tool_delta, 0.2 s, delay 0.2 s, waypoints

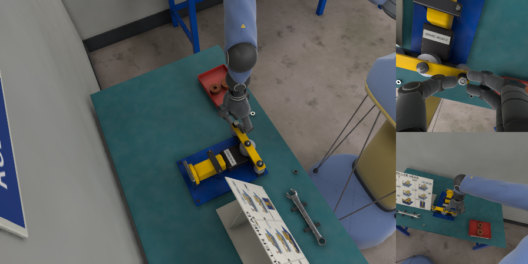R 56 1062 655, 0 100 0, -59 0 81, 17, tips 0 -20 159, 15 18 160, -15 19 161. Base. Camera 1182, -7 86 51, 100 8 0

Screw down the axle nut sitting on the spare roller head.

R499500500500500473490t500506500i500495500m500494500 B500500500
